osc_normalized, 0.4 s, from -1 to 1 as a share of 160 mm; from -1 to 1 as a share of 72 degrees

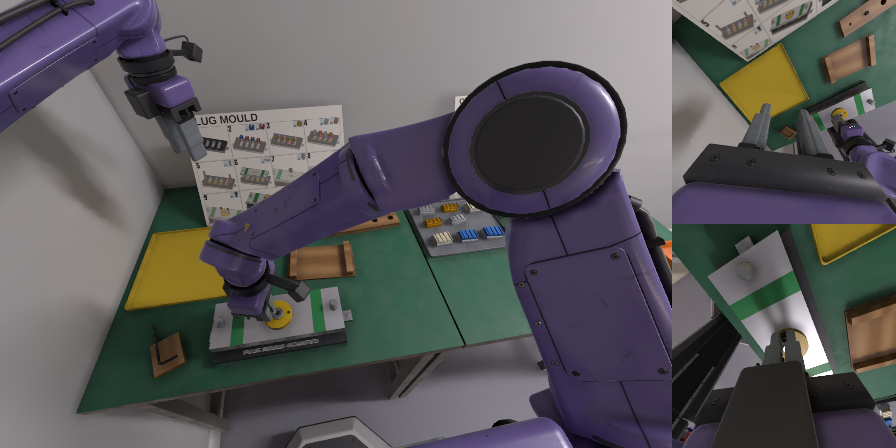R 374 86 87, 0 0 -100, 96 -28 0, 9. L 599 180 321, 0 0 -100, -65 -76 0, 38. Base. Camera 128 -13 596, 66 -11 -74, -17 -99 0

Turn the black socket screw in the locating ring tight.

[-0.001, -0.001, 0.012, -0.001, 0.001, 0.226, 0.50, 0.000, 0.000, 0.000, 0.000, 0.000, 0.000, 0.20, 0.000, 0.000, 0.000]
